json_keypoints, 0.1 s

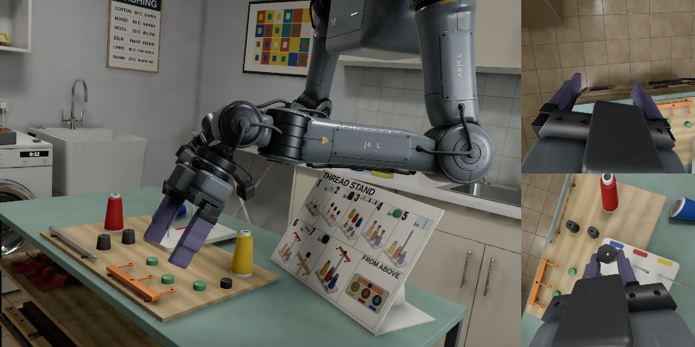R 429 -282 984, 50 -21 -84, -39 -92 0, 33. L 427 333 1037, 44 18 -88, 39 -92 0, 94. Base. Camera 419 979 1280, -18 -97 -19, -98 16 10
{"right": {"points": [369.6, -256.7, 1085.2, 439.5, -257.5, 984.2, 419.2, -306.0, 984.2]}, "left": {"points": [374.5, 311.0, 1142.6, 449.6, 280.6, 1037.3, 405.1, 385.5, 1037.0]}, "base": [0.0, 0.0, 0.000]}

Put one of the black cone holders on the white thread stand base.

{"right": {"points": [365.7, -255.9, 1080.7, 434.7, -260.6, 980.4, 418.3, -299.9, 980.0]}, "left": {"points": [374.5, 311.0, 1142.7, 449.6, 280.6, 1037.4, 405.2, 385.6, 1037.1]}}
